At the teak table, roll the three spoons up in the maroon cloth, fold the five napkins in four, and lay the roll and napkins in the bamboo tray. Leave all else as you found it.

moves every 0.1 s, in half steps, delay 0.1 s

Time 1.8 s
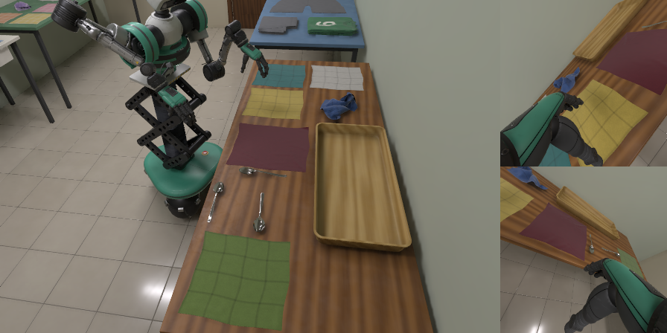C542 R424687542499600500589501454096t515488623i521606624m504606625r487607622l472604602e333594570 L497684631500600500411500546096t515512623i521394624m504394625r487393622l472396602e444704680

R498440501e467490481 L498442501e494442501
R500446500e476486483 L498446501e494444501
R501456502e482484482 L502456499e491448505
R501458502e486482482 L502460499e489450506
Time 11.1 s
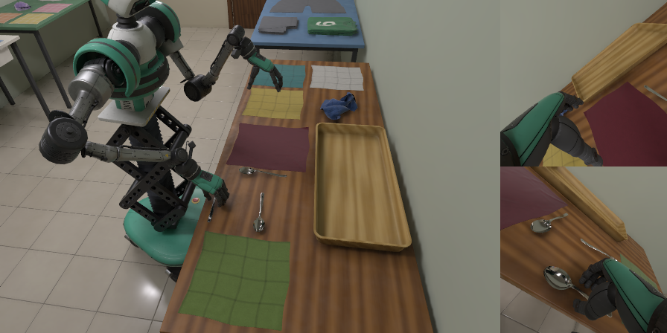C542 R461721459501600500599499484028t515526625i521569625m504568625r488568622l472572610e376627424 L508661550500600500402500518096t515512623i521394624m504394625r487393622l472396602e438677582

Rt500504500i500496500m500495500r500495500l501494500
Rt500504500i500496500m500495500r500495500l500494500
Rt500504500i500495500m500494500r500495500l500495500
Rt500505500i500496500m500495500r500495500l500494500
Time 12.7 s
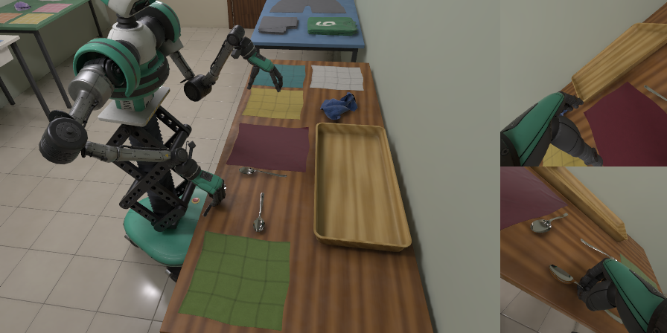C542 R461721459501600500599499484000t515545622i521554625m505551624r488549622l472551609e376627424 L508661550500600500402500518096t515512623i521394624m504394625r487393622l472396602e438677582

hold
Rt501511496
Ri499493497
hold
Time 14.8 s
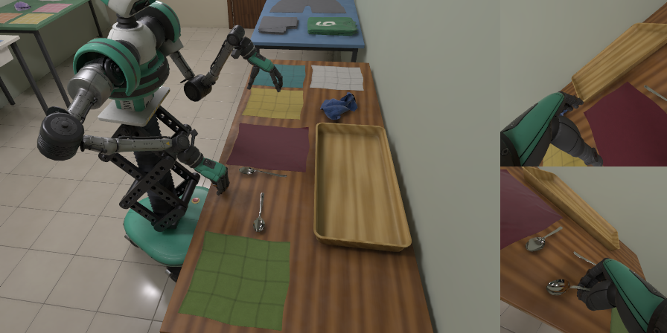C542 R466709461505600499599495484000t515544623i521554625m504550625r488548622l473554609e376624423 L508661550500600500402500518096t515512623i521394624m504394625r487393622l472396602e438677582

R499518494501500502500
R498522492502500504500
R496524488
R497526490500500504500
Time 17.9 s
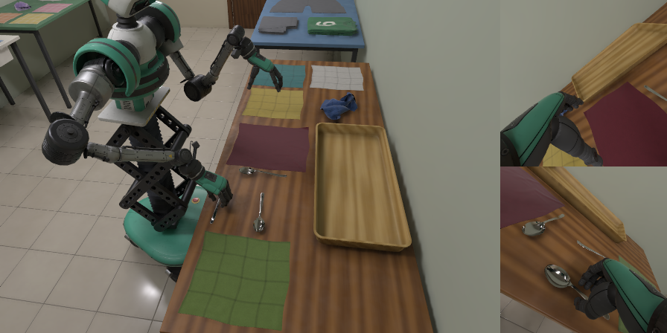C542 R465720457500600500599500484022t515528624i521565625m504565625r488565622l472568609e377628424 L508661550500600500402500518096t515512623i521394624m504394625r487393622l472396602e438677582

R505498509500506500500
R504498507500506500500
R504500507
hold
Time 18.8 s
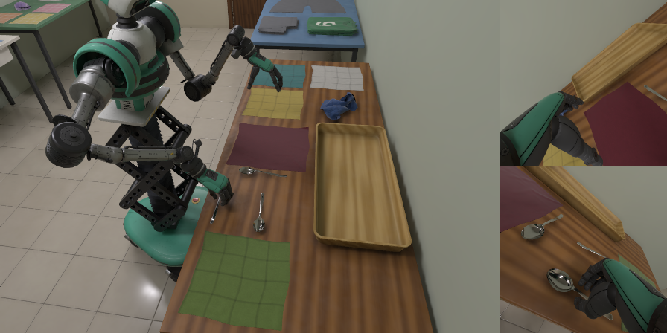C542 R466720459500600500598500479018t515530624i521563625m504563625r488563622l472565609e378631424 L508661550500600500402500518096t515512623i521394624m504394625r487393622l472396602e438677582

Rt500504500i500496500m500495500r500494499l500496500
Rt500504500i500496500m500495500r500494500l500496500
Rt500504500i500496500m500495500r500494500l500496500
Rt500504500i500496500m500495500r500495500l501495500
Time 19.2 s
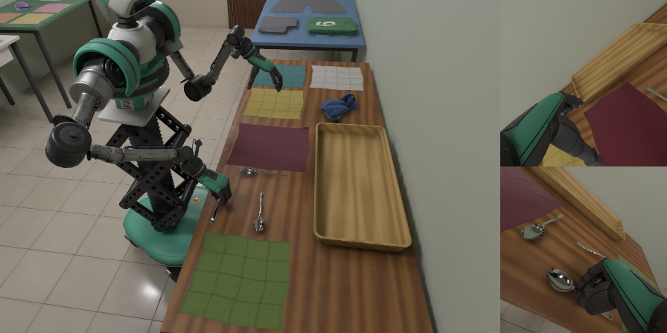C542 R466720459500600500598500479007t515535624i521559625m504557625r488555622l472560609e378631424 L508661550500600500402500518096t515512623i521394624m504394625r487393622l472396602e438677582

Rt500504500i500496500m500495500l501495500
Rt500499500i500496500m500500499l500495500
Ri500495500m500501499
Rt500505499i500499500m500498499r500497500l500496500
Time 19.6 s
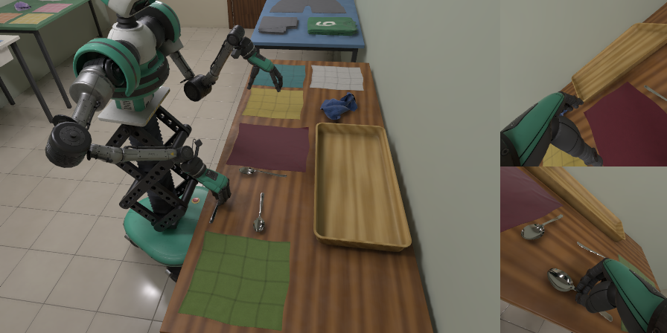C542 R466720459500600500598500479004t515536625i521555626m504554625r488551622l472554609e378631424 L508661550500600500402500518096t515512623i521394624m504394625r487393622l472396602e438677582

Rt501511497i500498498m500496499
Rt501513496i500498498m500495499
Rt501510497i500496498
Rr500499499
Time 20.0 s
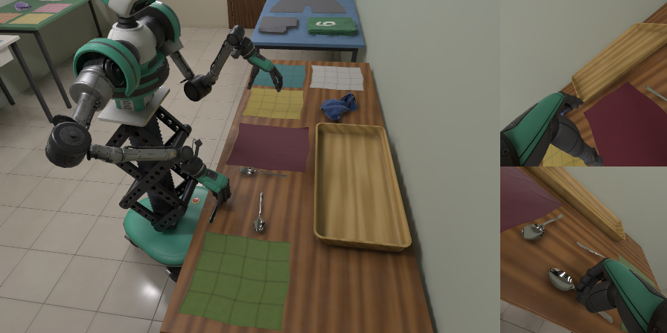C542 R466720459500600500598500479001t515539624i521556625m504554626r488549622l472551609e378631424 L508661550500600500402500518096t515512623i521394624m504394625r487393622l472396602e438677582

Rt500507498i499494498
hold
hold
R500496500
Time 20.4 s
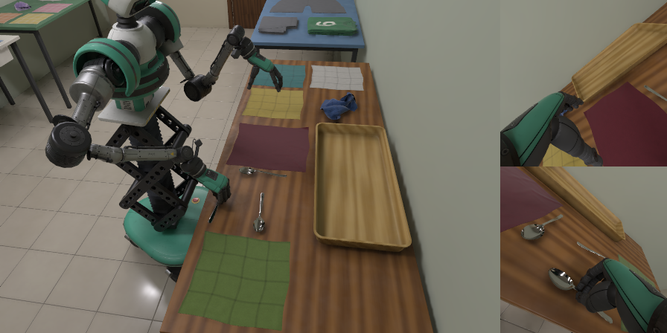C542 R466719459500600500598500479001t515538624i521555625m504553626r488548621l472551609e378631424 L508661550500600500402500518096t515512623i521394624m504394625r487393622l472396602e438677582

R501494502
R501488502
R502486504t500506498i500498499
R504482503t501505499
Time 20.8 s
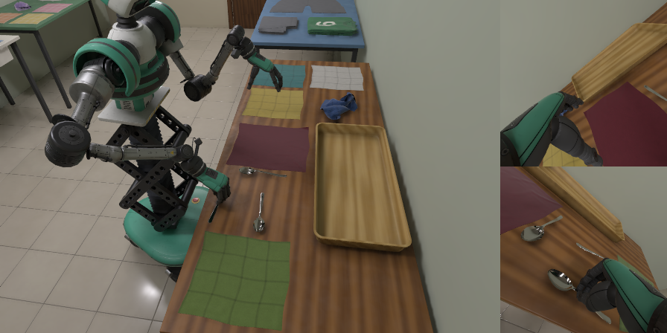C542 R466718459500600500598500479000t515542623i520553624m504551624r488548621l472551609e378630424 L508661550500600500402500518096t515512623i521394624m504394625r487393622l472396602e438677582

R504480503t501505499i500498500r500502500l500502500
R503480501
R503482501t501505498i500497499
R504486503i500496499m500498500
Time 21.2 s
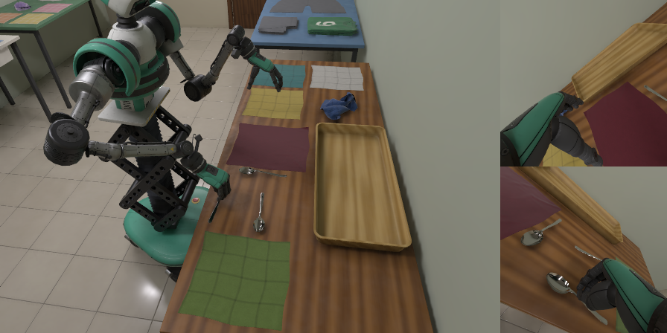C542 R467714460500600500598500479000t515543624i521553625m504550624r488549621l472552609e378629424 L508661550500600500402500518096t515512623i521394624m504394625r487393622l472396602e438677582

R504490503t501506498
Rt500503499i500498499m500499500r500501501
R500498500t500501500i500499500
hold
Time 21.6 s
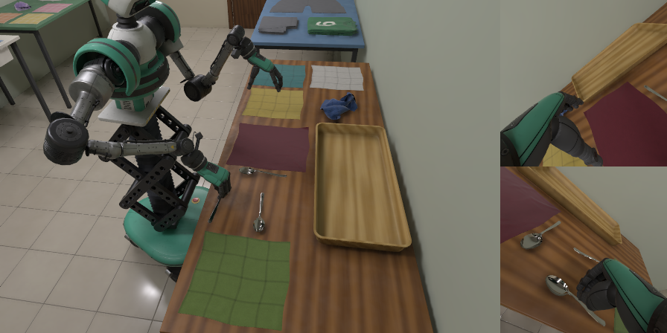C542 R467713460500600500598500479000t515543623i521553625m504550625r488550621l472553609e378628423 L508661550500600500402500518096t515512623i521394624m504394625r487393622l472396602e438677582

R501500502i500499500m501500500r500501500l500501500
R502500504501500502500t500498500i500501500m500504500r500504500l500504500
R501500506500502504500t500495501i500503500m500506501r500506500l500506500
R503498510500504504500t500488500i500510500m500512500r500508499l500511500
R503500514501504506500t500495500i500504500m500505500r500505500l500505500
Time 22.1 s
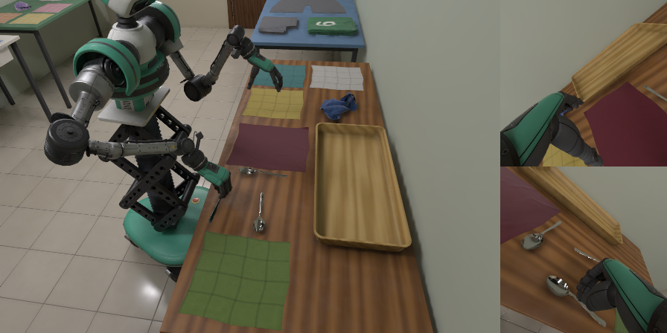C542 R467713460499600501598501479000t515540624i521554625m504553625r488554622l472556609e378629424 L508661550500600500402500518096t515512623i521394624m504394625r487393622l472396602e438677582

R505500518502504508500t500492500i500507500m500508500r500509500l500508500
R505500518502504508500t500498500i500502500m500503500r500504501l500503500
R506500520502504508500t500492500i500508500m500508500r500508500l500508500
R506500520502504508500t500497500i500503500m500503500r500503500l500503500
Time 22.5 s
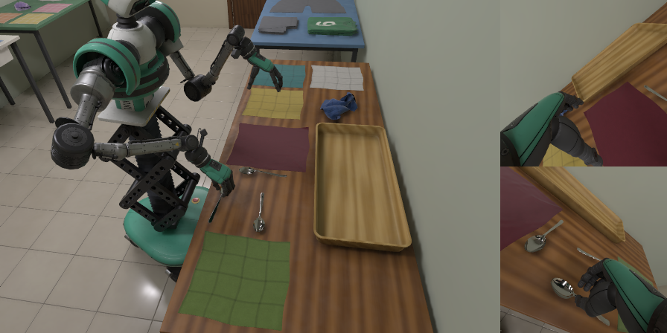C542 R468713464494600502597506476015t515531624i521562625m504562625r488563621l472565609e380633424 L508661550500600500402500518096t515512623i521394624m504394625r487393622l472396602e438677582

R506500520502502508500t500492500i500508500m500508500r500508500l500508500
R504500516502502508500t500489500i500511500m500511500r500511500l500511500
R503502514501502506500t500485500i500514500m500514500r500512500l500514500
R505504513500502504500t500489500r500510500
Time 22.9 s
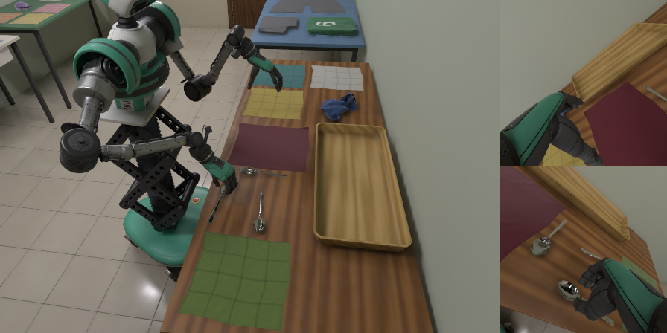C542 R469713467488599503596512474032t515524624i521570625m504571625r488571622l472574609e383637425 L508661550500600500402500518096t515512623i521394624m504394625r487393622l472396602e438677582

R505506513500502504500r500506500
R504508512500502504500i500502500
R502508512502502504500
R501510511502500504500
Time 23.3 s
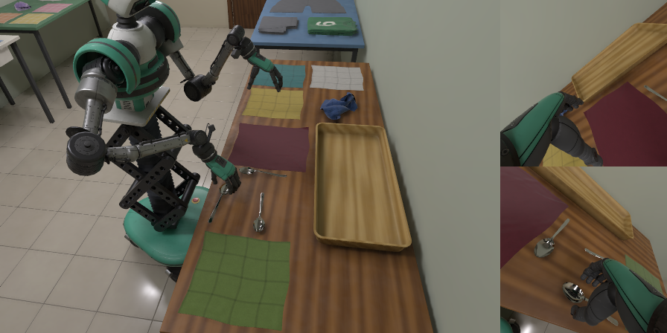C542 R469714470485599504595515473052t515513624i521580625m504581625r488581622l472583609e385641427 L508661550500600500402500518096t515512623i521394624m504394625r487393622l472396602e438677582

R502510508
R502510504
R501508502
R498508501
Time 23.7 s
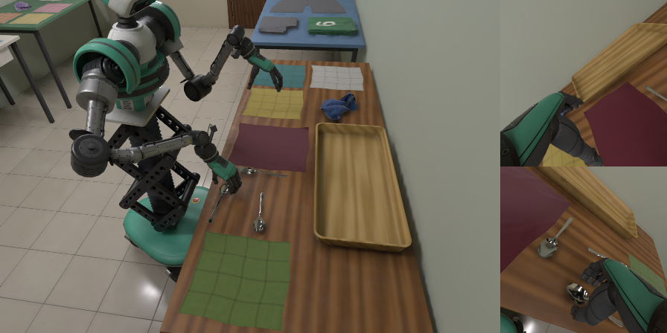C542 R470716471484599505595517473053t515513624i521581625m504581625r488581622l472583609e386644428 L508661550500600500402500518096t515512623i521394624m504394625r487393622l472396602e438677582

R498510501500502500500
R500510500
R500510500
R500508500
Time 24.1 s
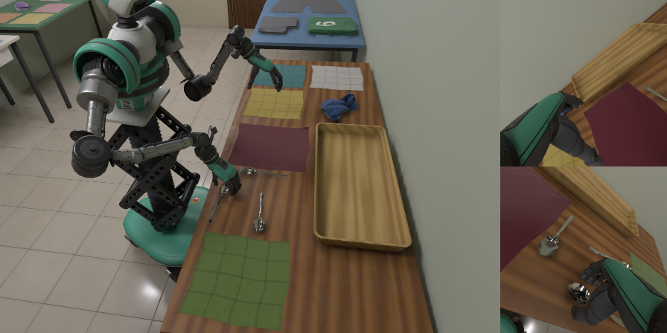C542 R469718472483599505594517472053t515513624i521581625m504581625r488581622l472583609e387645428 L508661550500600500402500518096t515512623i521394624m504394625r487393622l472396602e438677582

R500508500
R500506500
R500504500
R500502500
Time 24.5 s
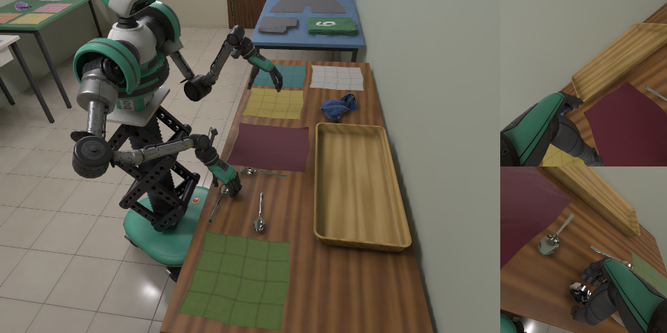C542 R469720471484599505594517472053t515513624i521581625m504581625r487581622l472583609e387645428 L508661550500600500402500518096t515512623i521394624m504394625r487393622l472396602e438677582

hold
hold
R500502500499500498500
R498502501
R498502501498500496500
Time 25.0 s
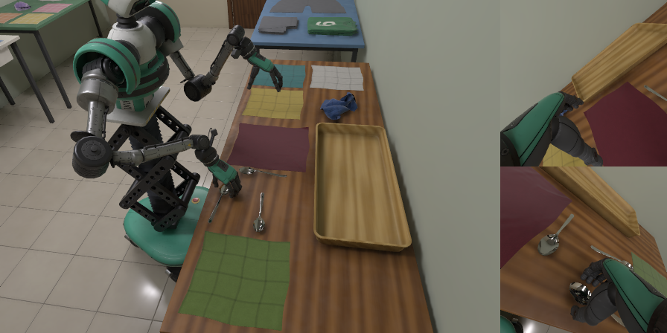C542 R470720471485599504595516472052t515513624i521580625m504581625r487581622l472583609e387646428 L508661550500600500402500518096t515512623i521394624m504394625r487393622l472396602e438677582

R498504501498500496500
Ri500501500
hold
Ri500502500
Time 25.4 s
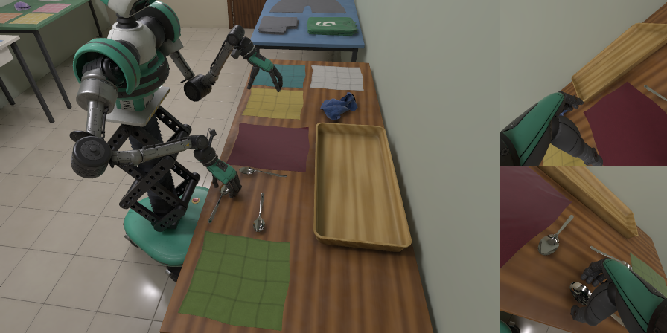C542 R469721472487599504595514472052t515513624i521580625m504581625r487581622l472583609e386646428 L508661550500600500402500518096t515512623i521394624m504394625r487393622l472396602e438677582

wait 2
Rt500505500i500496500m500495500r500495500l500494500
Ri500495500
Rt500505500m500495500r500495500
Rt500504500i500495500m500495500r500495500l500494500
Rt500504500i500495500m500495500r500495500l500494500
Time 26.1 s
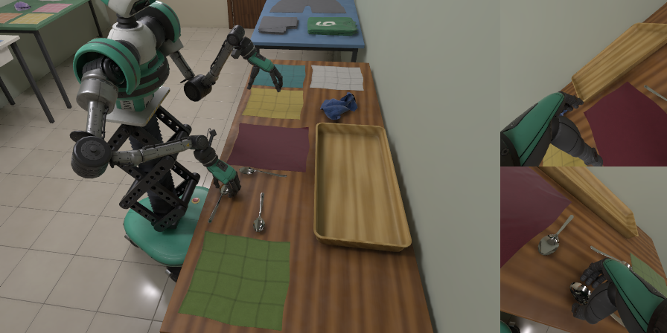C542 R470721471487599504595514472043t515517624i521577625m504575625r488576622l472577609e386646428 L508661550500600500402500518096t515512623i521394624m504394625r487393622l472396602e438677582

Rt500504500m500495500r500495500l500494500
Rt500504500i500496500m500495500r500495500l500495500
Rt500499500i500496500m500501500r500495500l500495500
Ri500496500m500501500r500495500l501495500
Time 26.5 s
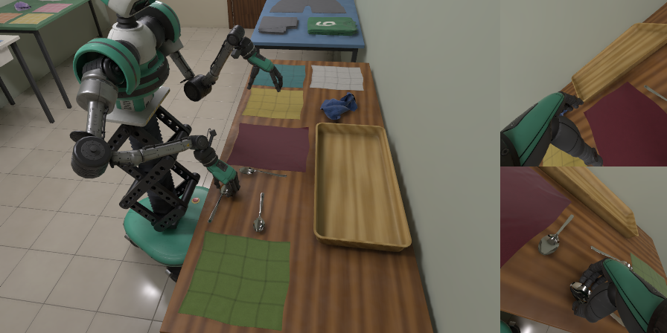C542 R469721471486599504595514472036t515520624i521572625m504571626r488570622l472570609e386646428 L508661550500600500402500518096t515512623i521394624m504394625r487393622l472396602e438677582

Ri500496500r500495500l501495500
Rt500504500i500499500m500498500r500498500l501500500
Rt501509499i500498499m500497499l500502500
Rt501513498i500497499m500496499r500501500
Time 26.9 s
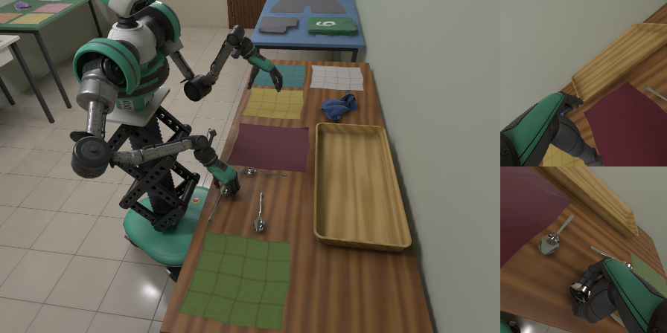C542 R469721472486599504595514472036t515519624i521569625m504571625r488565622l473566609e386646428 L508661550500600500402500518096t515512623i521394624m504394625r487393622l472396602e438677582

Rt501511498i500496499
Ri500494499m500496499r500499500l500499500
Rt500505499m500497500r500498500l500498500
Ri500497500r500497500l500497500
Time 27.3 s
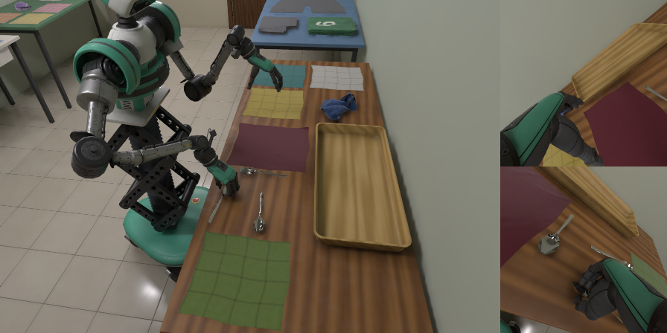C542 R469721471486599504595514472022t516529623i521566624m504568624r488566622l473567609e386646428 L508661550500600500402500518096t515512623i521394624m504394625r487393622l472396602e438677582

Rm500498500
Rt500504500i500497500m500498500r500497500l500498500
Rt500505499i500496499m500497499r500498499l500498500
Rt500507498i500496499r500497499
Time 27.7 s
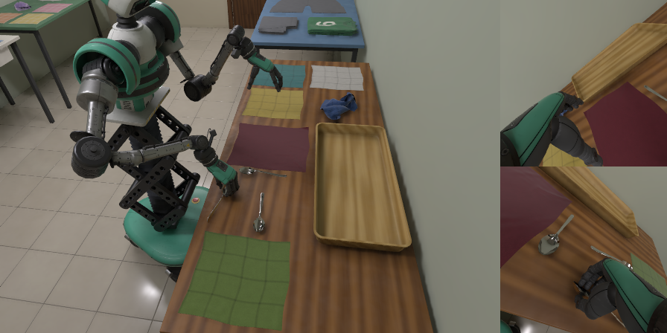C542 R470721471486599504595514472016t516532623i521563624m504565625r487563622l472564609e386646428 L508661550500600500402500518096t515512623i521394624m504394625r487393622l472396602e438677582

Ri500497499
Rt500506499i500496499m500498500l500498500
Ri500495499
hold
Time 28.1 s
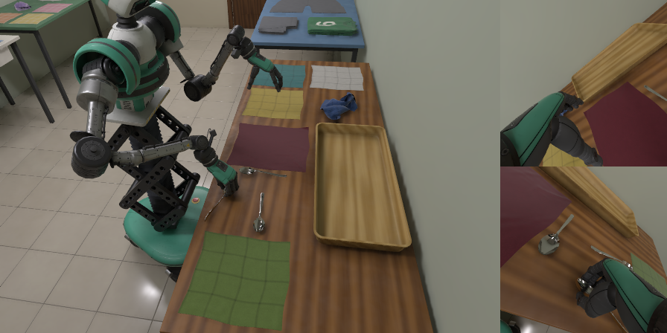C542 R469721471486599504595514472007t516538621i521560623m504562624r487561621l472562609e386646428 L508661550500600500402500518096t515512623i521394624m504394625r487393622l472396602e438677582

Rt500503499i500497500m500497500l500498500
Rt500504499l500498500
Ri500497500m500497500l500498500
Rm500498500l500498500
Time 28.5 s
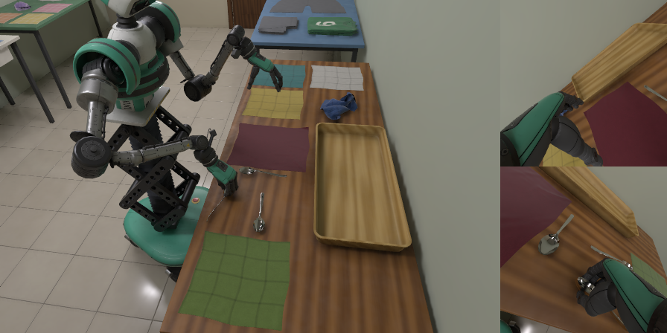C542 R469721471486599504595514472003t516540621i521558624m504559624r487561621l472560609e386646428 L508661550500600500402500518096t515512623i521394624m504394625r487393622l472396602e438677582

Rt500504499i500496499m500498500r500499500l500498500
Ri500496499m500498500l500498500 L503500501
Ri500496499 L507502505503500496500e503502514
Rt501505499i500495499l500499500 L514504509503502492500e507506526
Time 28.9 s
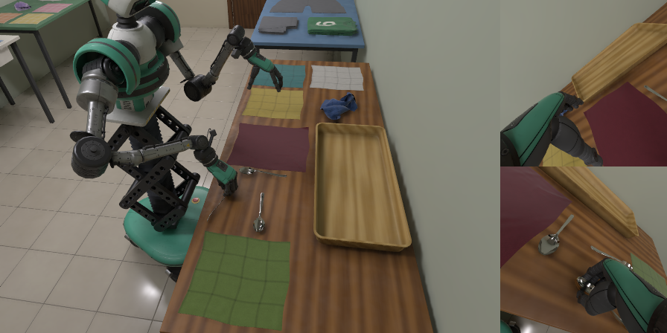C542 R470721471486599504595514472001t516541621i521557624m504557624r487561621l472558609e386646428 L509661550500600500402500518096t515512623i521394624m504394625r487393622l472396602e438677582

Rm500499500l500499500 L517506511503504489500e508508537
Rl500499500 L521508514503504489500e510508545
Rt500507498i499495499m500498500l500498500 L524508517504504487500e511506555
L526512520506506486500e512504566
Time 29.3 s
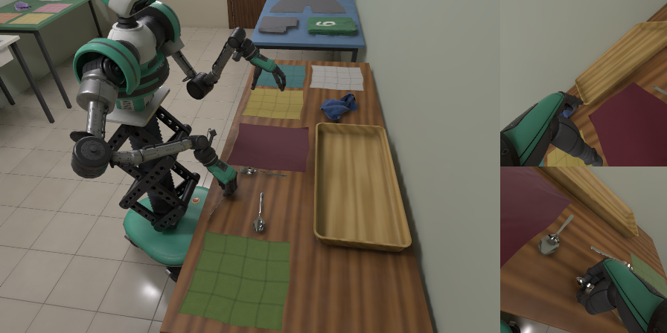C542 R470721471486599504595514472001t516540622i521557624m504556624r487561621l472557609e386646428 L513663553507600503402507520096t515512623i521394624m504394625r487393622l472396602e439678589

L527516522508508485500e512504575
Rt501508498i500494498m500498500l501499500 L527518526508510485500e512500584
L526522527506510486500e510494592
Rt501508497l500499500 L526524532504512487500e507488600
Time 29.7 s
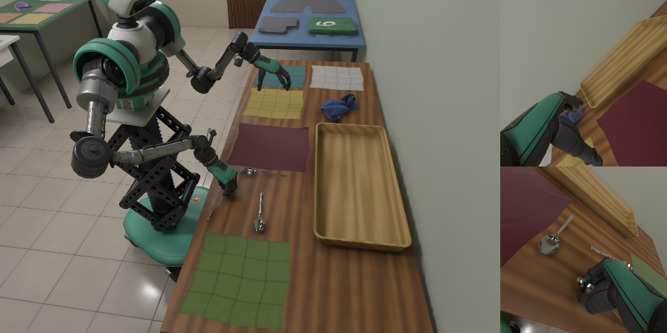C542 R470721472486599504595514472000t516540623i520556625m504555624r487561621l472555609e386646428 L519666558518598508405516526096t515512623i521394624m504394625r487393622l472396602e442679603

Rt501509497i500493498m500498499r500499500l500498500 L520530535505512488500e504480606
L516536539504514491500e500472608
L512540545504514495500e497462610
L509542552504512498500e492454610
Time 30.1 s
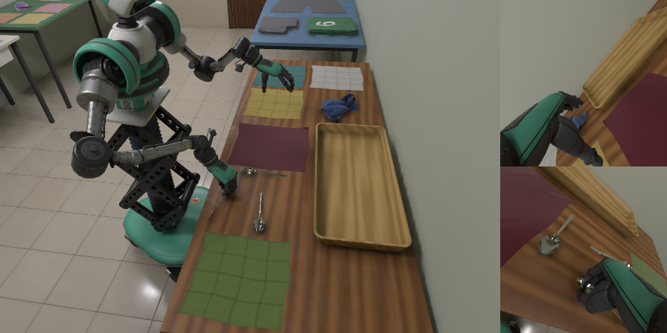C542 R470721471486599504595514472000t516540623i521556625m504555624r487560621l472553609e386646428 L523673565526596509409521535096t515512623i521394624m504394625r487393622l472396602e443675624

L501546558503510501500e487444608
L495546564503508505500e483436606
L491546573500506509500e478428600
L487542579499504512500e474420593
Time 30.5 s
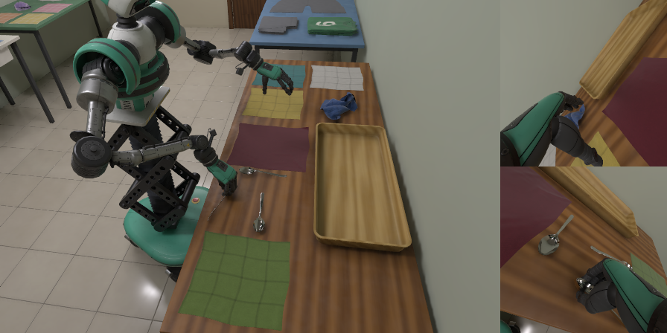C542 R470721472486599504595514472000t516540623i521556625m504555624r487560621l472553609e386646428 L523682577525596510411519542096t515512623i521394624m504394625r487393622l472396602e440664646

L483540584498500513500e468414586
Rt500510496 L479534585496498513500e467410576
L477528589496494513500e465410566
L475520590494490514500e462412553
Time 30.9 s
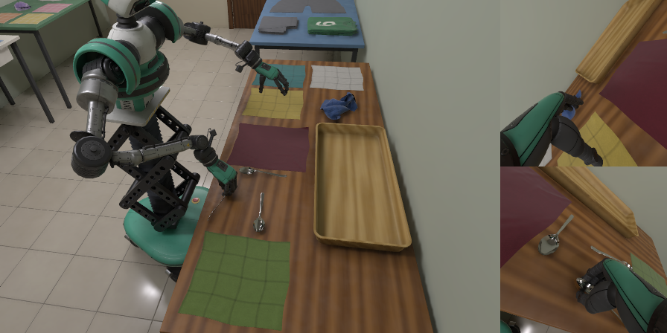C542 R470721472486599504595514472000t516540623i521556625m504555624r487560621l472553609e386646428 L519690593517598508410512542096t515512623i521394624m504394625r487393622l472396602e434648663

L474514588494488514500e462412545
L475508585494486514500e464414535
L476504583495484512500
L477496577494484510500
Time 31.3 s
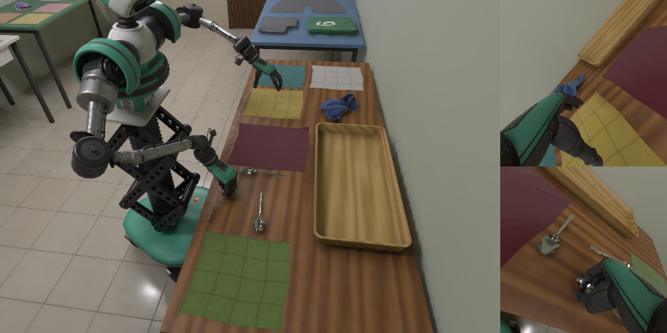C542 R469721472486599504595514472000t516540623i521556625m504555624r487560622l472553609e386646428 L513693611507600505406505533096t515512623i521394624m504394625r487393622l472396602e426630673

L478496570495484507500
L481492562495486507500
L484490551496486505500
L486490543497488504500
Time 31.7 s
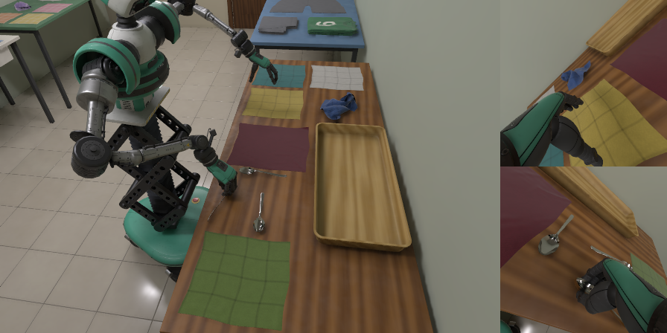C542 R470721472486599504595514472000t516540623i521556625m504555624r487560622l472553609e386646428 L508692624502600502403501523096t515512623i521394624m504394625r487393622l472396602e420615676

L490490532497490504500
Ri499492497m500499500 L491494523497494504500
L496496513498496501500
hold
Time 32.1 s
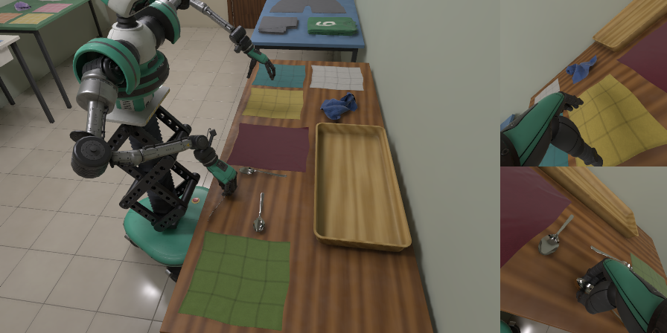C542 R470721472486599504595514472000t516540623i521556625m504555625r487560622l472553609e386646428 L506690631500600500401500517096t515512623i521394624m504394625r487393622l472396602e416608676

hold
hold
hold
R501498502501500497500
R502492504
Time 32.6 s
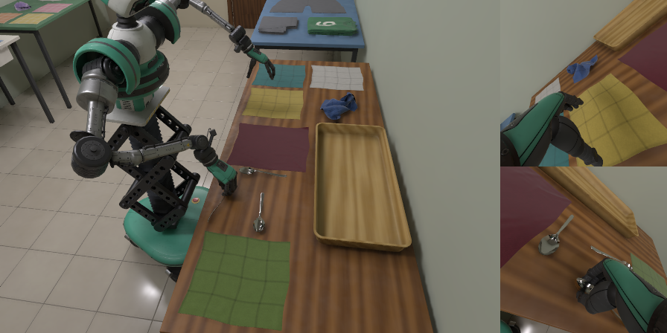C542 R470721472486599504595514472000t516540623i520556625m504555625r487560622l472553609e386646428 L506690631500600500401500516096t515512623i521394624m504394625r487393622l472396602e416607676

R505484506500498496500
R506476508496498493500t501511496
R507470510495498491500
R508468511498500492500
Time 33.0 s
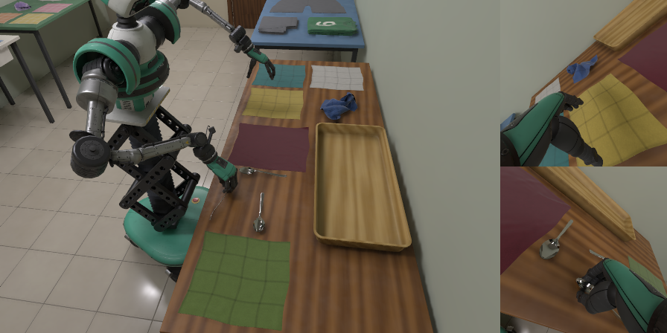C542 R471718473490599503596510473000t515540623i520556625m504555625r487561622l472553609e386645428 L506690631500600500401500516096t515512623i521394624m504394625r487393622l472396602e416607676

R508466511498500492500
R508468511498498492500
R508470511497498490500
R507474510498500492500
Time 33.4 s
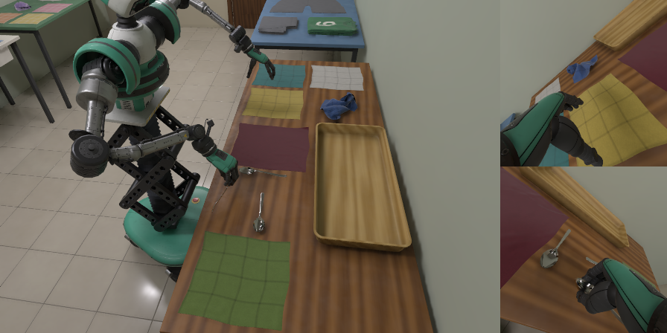C542 R472711475496600501596504474000t515541623i520556625m504555625r487561622l472553609e386644428 L506690631500600500401500516096t515512623i521394624m504394625r487393622l472396602e416607676

R504480507499500494500
R503486505
hold
hold
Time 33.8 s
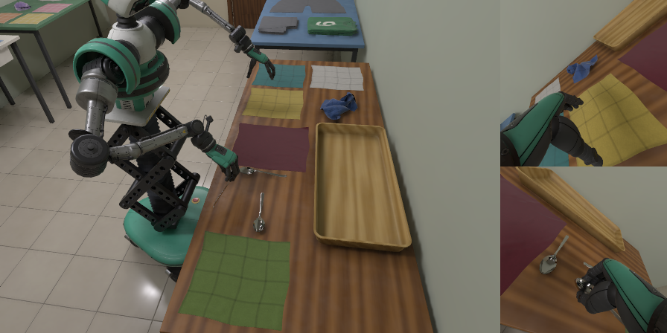C542 R473708477500600500596500473000t515541623i520556625m504555625r487561622l472553609e386644428 L506690631500600500401500516096t515512623i521394624m504394625r487393622l472396602e416607676

hold
R504500507499500498500
R507500517498498496500
R511500530497498495500
R516500544498498492500
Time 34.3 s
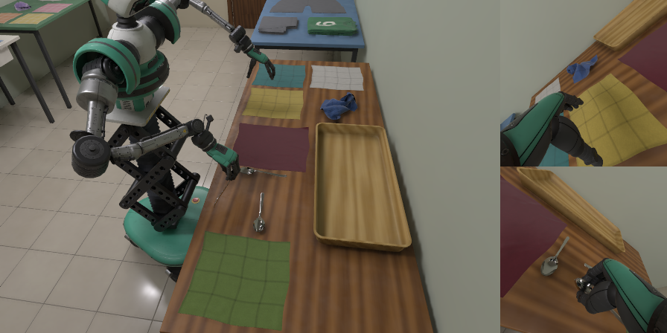C542 R474708478501600500597499474000t515541623i520556625m504555625r487561622l472553609e387645428 L506690631500600500401500516096t515512623i521394624m504394625r487393622l472396602e416607676

R523502560497498490500
R526504572496498488500
R529504582495498487500e545562547
R533502589496496484500e548560554
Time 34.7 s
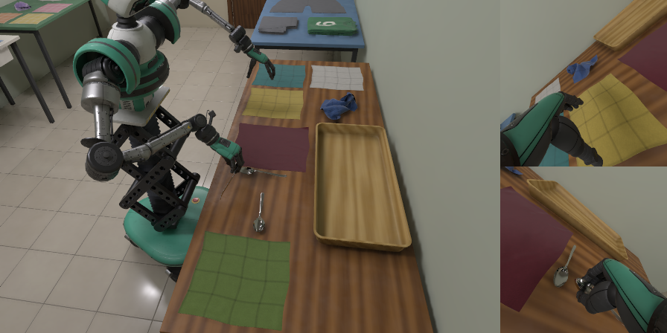C542 R478708489507600498597493475000t515541623i520556625m504555625r487561622l472553609e392655434 L506690631500600500401500516096t515512623i521394624m504394625r487393622l472396602e416607676

R537502596495496482500e550562562
R538504602495496482500i500492497m500499500r500500501e550560571
R539504606497496481500e550554578
R539504606496496479500e549546581
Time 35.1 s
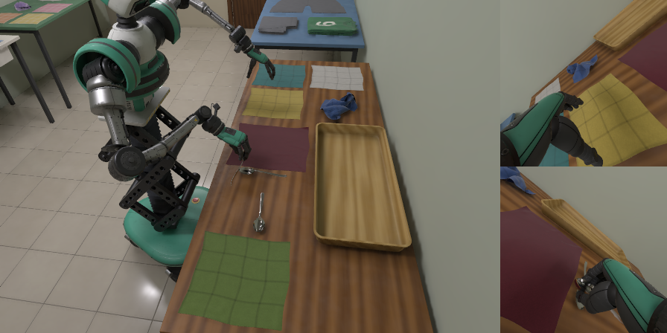C542 R486709507518598495596481478000t515541623i520556625m504555625r487561622l472553609e402668446 L506690631500600500401500516096t515512623i521394624m504394625r487393622l472396602e416607676

R539506604496496479500r500497499
R536504603497494481500
R536502599498494483500
R535504592496496484500e540516576
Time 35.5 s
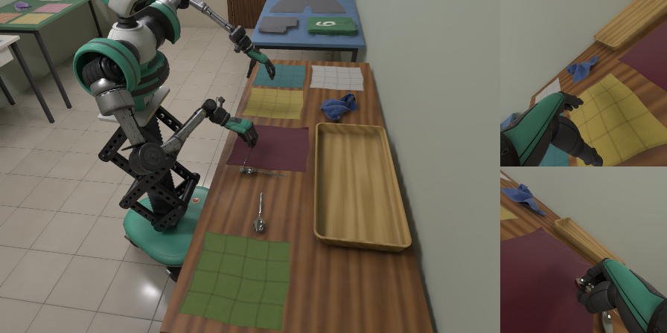C542 R494710528531595494593468481000t515540623i520555625m504555625r487561622l472553609e411676463 L506690631500600500401500516096t515512623i521394624m504394625r487393622l472396602e416607676

R531504585496498484500e537510571
R529504577497496486500
R524502567500496487500
R521502552499498489500
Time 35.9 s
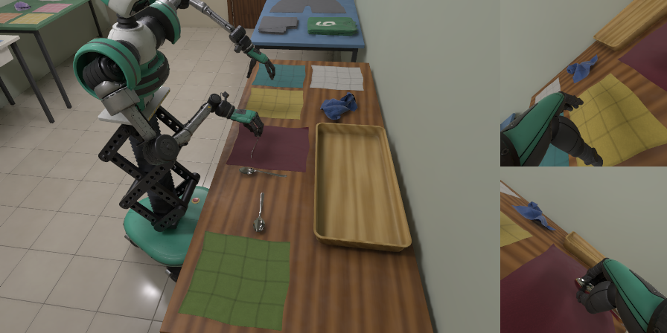C542 R501711546541591492590458484000t516540623i520555625m504555625r487561622l472553609e418679478 L506690631500600500401500516096t515512623i521394624m504394625r487393622l472396602e416607676

R512500536
R509500522500498496500
R504500512t502512495
hold
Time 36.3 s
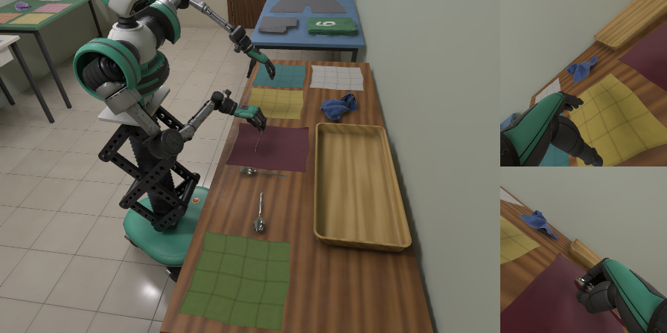C542 R505711554546589492587454486000t516540623i520555625m504555625r487561622l472553609e421679486 L506690631500600500401500516096t515512623i521394624m504394625r487393622l472396602e416607676

hold
hold
R500504500
R500508500499500498500
